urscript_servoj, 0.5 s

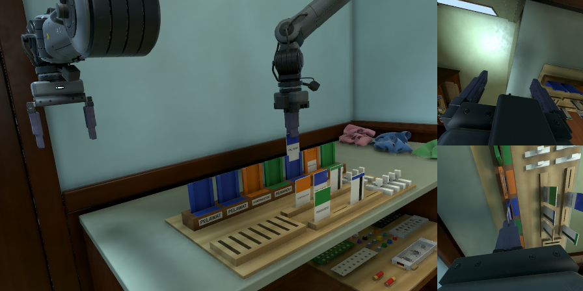R joints 56 49 -95 85 -57 -19 32, 424 -317 179, 0 0 -100, -100 0 0, 1. L joints 16 1 3 83 2 -100 -5, 526 277 259, 0 0 -100, 0 -100 0, 94. Torso joints 693. Base. Camera -225 380 349, 82 -54 -20, -56 -82 -9
servoj([0.9847, 0.8483, -1.6515, 1.4798, -1.0007, -0.3261, 0.5520]) # right
rq_move(253) # right
servoj([0.2845, 0.0215, 0.0469, 1.4518, 0.0435, -1.7372, -0.0940]) # left
rq_move(0) # left
set_torso([0.693])
set_base([0.000, 0.000, 0.0000])

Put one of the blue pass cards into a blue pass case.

servoj([0.9132, 0.7659, -1.6714, 1.3181, -0.8962, -0.3063, 0.4701]) # right
rq_move(255) # right
set_base([0.000, 0.000, 0.0003])
